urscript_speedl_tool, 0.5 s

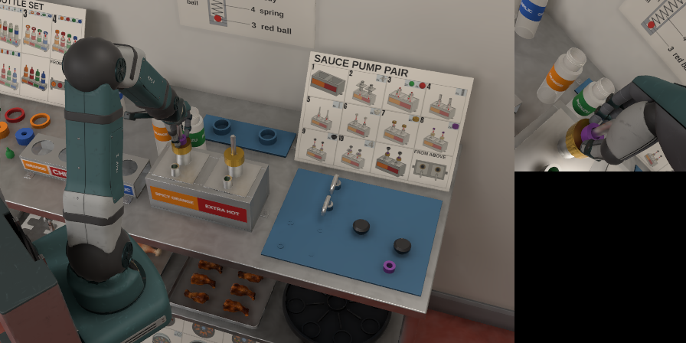R -229 1162 1274, -1 100 0, 22 0 97, 21, tips 15 27 125, 21 63 126, 4 63 126. Base. Camera 1350, -2 71 70, 100 3 0

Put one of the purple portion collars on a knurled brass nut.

speedl(in_tool([0.001, 0.001, 0.002, 0.00, 0.00, 0.00]), a=5)
rq_move(173)
set_thumb([-0.001, -0.024, 0.002])
set_index([0.001, 0.026, 0.003])
set_middle([0.000, 0.016, 0.001])
set_base([0.000, 0.000, 0.000])
